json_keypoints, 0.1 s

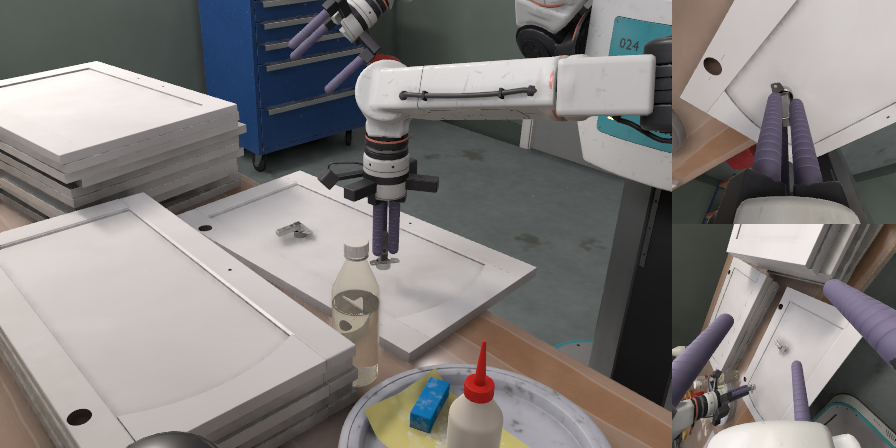R 406 -561 285, 76 -23 -60, -30 -95 -1, 116. L 540 -189 86, 0 0 -100, -43 -90 0, 13. Camera 1198 503 610, -56 -69 -45, -77 63 -1
{"right": {"points": [314.3, -533.1, 357.6, 426.0, -496.1, 285.7, 385.6, -626.0, 284.7]}, "left": {"points": [540.4, -189.1, 205.6, 533.3, -203.5, 85.5, 547.3, -174.0, 85.6]}}

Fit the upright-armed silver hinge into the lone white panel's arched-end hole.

{"right": {"points": [314.0, -532.8, 357.7, 425.9, -495.9, 285.8, 385.4, -625.7, 284.9]}, "left": {"points": [547.1, -183.5, 206.5, 545.0, -192.9, 86.4, 548.6, -173.3, 86.5]}}
